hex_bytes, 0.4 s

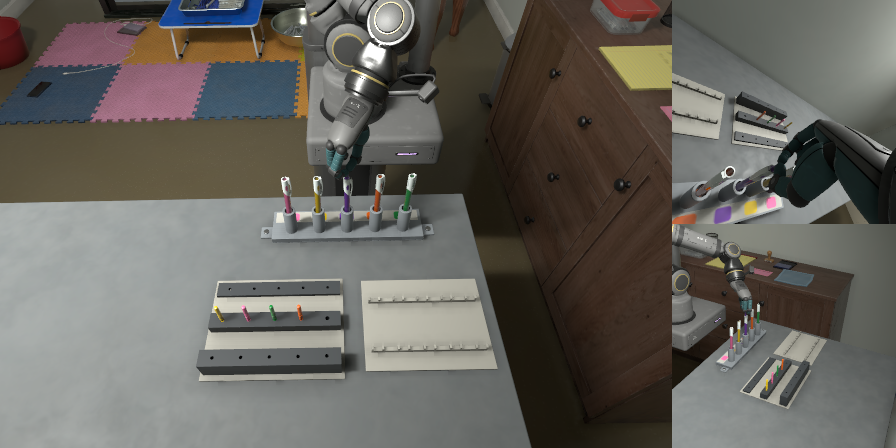R 5 452 453, -6 100 -8, -63 -10 -77, 0, tips 15 31 91, 16 44 93, 6 38 53. Base. Camera 602, -1 79 62, 100 2 0

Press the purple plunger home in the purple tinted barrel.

8017FB80F800800800FE7800800800800800800800800800800800800
